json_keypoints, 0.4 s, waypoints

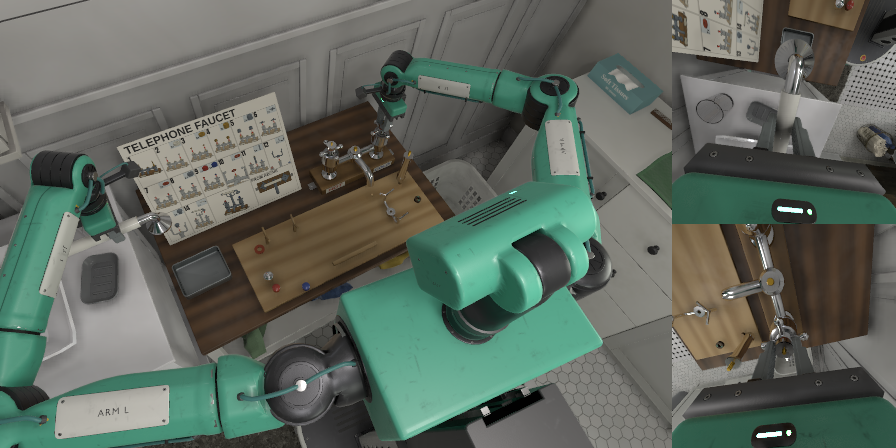R 704 -241 182, 1 1 -100, 100 6 1, 26. L 506 499 343, 0 0 -100, -99 -13 0, 23. Base. Camera -6 270 1141, 41 -23 -88, -38 -92 7
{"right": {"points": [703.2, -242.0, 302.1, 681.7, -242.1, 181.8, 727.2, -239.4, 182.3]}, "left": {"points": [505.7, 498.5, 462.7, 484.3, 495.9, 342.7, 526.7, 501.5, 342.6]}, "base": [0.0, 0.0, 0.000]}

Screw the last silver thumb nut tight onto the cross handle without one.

{"right": {"points": [704.8, -242.3, 302.1, 697.8, -234.0, 182.1, 710.7, -249.6, 182.0]}, "left": {"points": [506.0, 498.3, 463.7, 496.0, 497.0, 343.7, 515.8, 499.6, 343.7]}, "base": [0.1, 0.0, 0.000]}
